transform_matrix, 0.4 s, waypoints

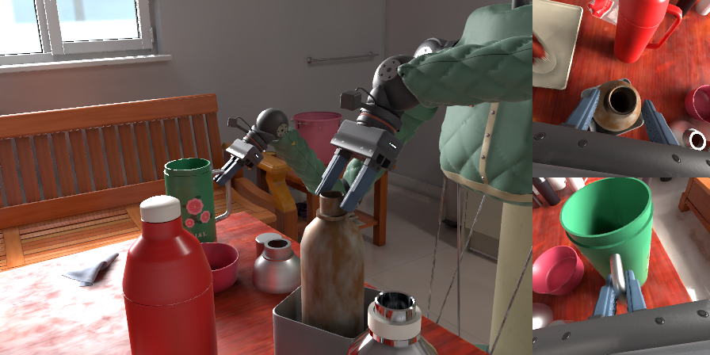R 734 -298 167, 78 8 -62, 10 -100 0, 13. L 712 293 299, 59 5 -81, 9 -100 0, 62. Base. Camera 1090 975 573, -34 -89 -29, -93 37 -4
right matrix: 0.622 0.097 0.777 0.734 0.061 -0.995 0.075 -0.298 0.781 0.000 -0.624 0.167; gripper: 0.013
left matrix: 0.804 0.086 0.589 0.712 0.071 -0.996 0.049 0.293 0.591 0.003 -0.807 0.299; gripper: 0.062
base: 0.000 0.000 0.000

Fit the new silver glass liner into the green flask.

right matrix: 0.621 0.097 0.778 0.734 0.063 -0.995 0.074 -0.299 0.782 0.003 -0.624 0.167; gripper: 0.000
left matrix: 0.800 0.135 0.585 0.720 0.111 -0.991 0.077 0.334 0.590 0.003 -0.807 0.334
